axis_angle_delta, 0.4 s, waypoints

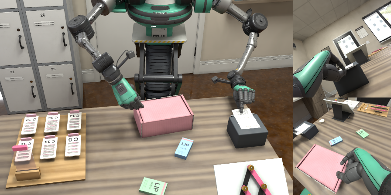R 583 -77 138, -45 42 -79, 88 38 -30, 12, tips 15 28 124, 15 66 126, 6 44 75, -10 40 67, -21 39 60. L 555 333 81, 85 -6 -52, -52 -9 -85, 0, tips 15 -42 124, 16 -54 125, 7 -44 66, -10 -40 59, -21 -40 54. Base. Camera 1628 -25 937, -80 -2 -60, -3 100 0

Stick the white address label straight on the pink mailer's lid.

right position: 0.0 0.0 0.0; rotation: -0.86 -0.19 -0.47 0.1; gripper: 1.2; thumb: 0.0 0.0 0.0; index: 0.0 0.0 0.0; middle: 0.0 0.0 0.0; ring: 0.0 0.0 0.0; little: 0.0 0.0 0.0
left position: 0.0 0.0 4.3; rotation: 0.15 0.98 -0.14 0.2; gripper: 0.0; thumb: 0.1 -0.9 -0.3; index: 0.2 1.2 -0.4; middle: 0.0 -0.1 -0.3; ring: 0.0 -0.1 -0.2; little: 0.0 -0.2 -0.3
base: 0.0 0.0 0.0
